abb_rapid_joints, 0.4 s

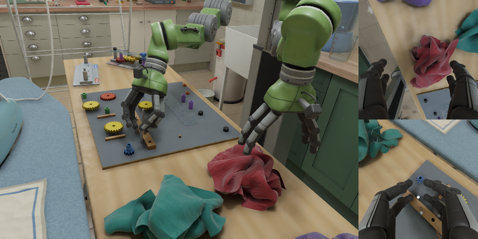R joints -42 36 31 35 23 -78 111, 618 283 76, 42 39 -82, 68 -73 0, 21, tips 18 -19 147, 18 19 147, -18 19 147, -18 -19 147. L joints 49 -6 92 28 117 151 -130, 377 536 122, 0 0 -100, 95 -32 0, 126, tips 18 74 147, 18 -74 147, -18 -74 147, -18 74 147. Torso joints 700. Base. Camera 787 893 454, -37 -79 -49, -91 40 4
T_ROB_R: MoveAbsJ [-41.6,35.7,31.1,34.8,22.8,-78.1,110.7], vmax, fine, tool0;
T_ROB_R: g_MoveTo 21.5;
T_ROB_R: Set_thumb [18.4,-18.9,146.7];
T_ROB_R: Set_index [18.4,18.6,146.5];
T_ROB_R: Set_middle [-18.4,18.6,146.5];
T_ROB_R: Set_ring [-18.4,-18.6,146.5];
T_ROB_L: MoveAbsJ [48.8,-5.6,91.8,27.8,117.5,150.8,-129.8], vmax, fine, tool0;
T_ROB_L: g_MoveTo 126.1;
T_ROB_L: Set_thumb [18.4,74.0,146.6];
T_ROB_L: Set_index [18.4,-74.1,146.5];
T_ROB_L: Set_middle [-18.4,-74.1,146.5];
T_ROB_L: Set_ring [-18.4,74.1,146.5];
Set_torso [700.4];
Set_base [0.0,0.0,0.0];

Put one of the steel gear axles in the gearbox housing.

T_ROB_R: MoveAbsJ [-41.6,35.8,30.9,34.7,22.7,-77.7,110.7], vmax, fine, tool0;
T_ROB_R: g_MoveTo 15.1;
T_ROB_R: Set_thumb [18.4,-14.9,146.7];
T_ROB_R: Set_index [18.4,14.6,146.5];
T_ROB_R: Set_middle [-18.4,14.6,146.5];
T_ROB_R: Set_ring [-18.4,-14.6,146.5];
Set_base [0.1,0.0,0.0];
